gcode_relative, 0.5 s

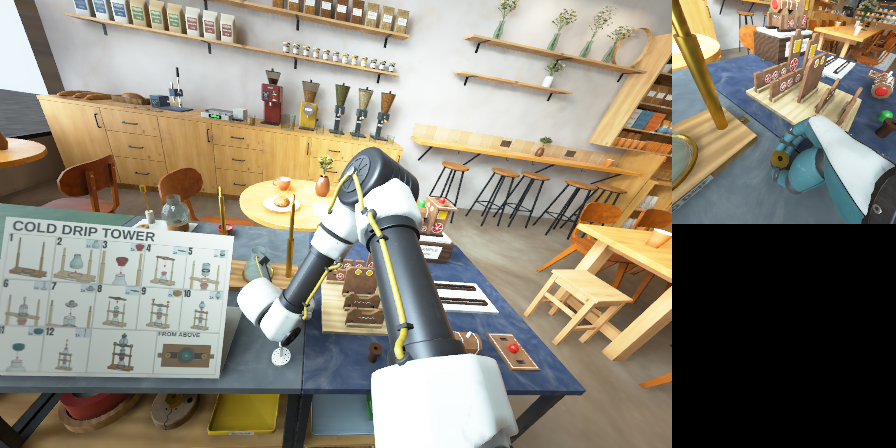R 435 -469 780, 41 -26 -88, -53 -85 1, 22, tips 15 28 124, 23 65 125, 7 65 124, -10 43 56, -22 42 51. Base. Head -57 23. Camera 131 -83 1323, 42 -77 -47, -83 -54 15

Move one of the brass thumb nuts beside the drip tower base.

G91 G1 X-0.1 Y0.0 Z-0.3 A0.0 B0.0 C0.0 S43.0
M100 (thumb) -2.1 -32.7 6.4
M100 (index) 1.8 24.8 4.1
M100 (middle) 0.8 23.7 5.1
M100 (ring) 0.1 -2.2 3.0
M100 (little) 0.5 -1.6 2.1
